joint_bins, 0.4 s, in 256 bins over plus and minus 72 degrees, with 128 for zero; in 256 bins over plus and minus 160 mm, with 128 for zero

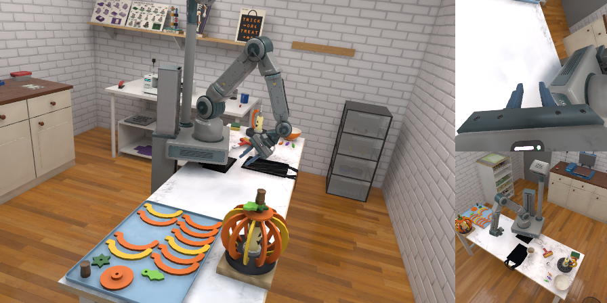R joints 38 31 8 128 -28 62 -69, 246 -204 142, -66 -1 -75, -66 49 58, 33. Torso joints 567. Base. Camera 133 -1581 738, 2 92 -38, 99 2 11

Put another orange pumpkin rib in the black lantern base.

134 139 111 116 117 126 140 76 128 128 128 128
